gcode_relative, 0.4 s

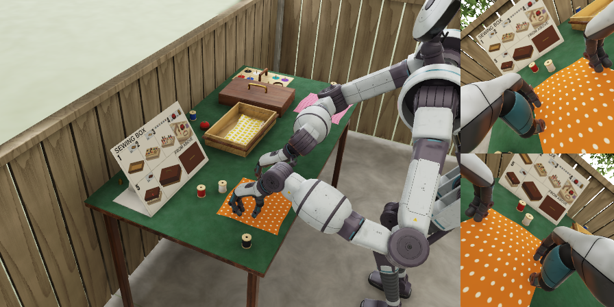R 585 322 36, 0 -1 -100, 100 1 0, 32, tips 21 32 153, 30 84 155, 6 84 155. L 588 524 40, 0 0 -100, -100 -1 0, 31, tips 22 -32 153, 30 -83 155, 6 -84 154. Base. Camera 118 1625 1158, 36 -73 -58, -89 -45 1

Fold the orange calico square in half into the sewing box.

T1 G91 G1 X-0.7 Y-1.1 Z-5.8 A0.0 B0.0 C0.0 S31.5
T2 G91 G1 X0.0 Y0.2 Z-7.2
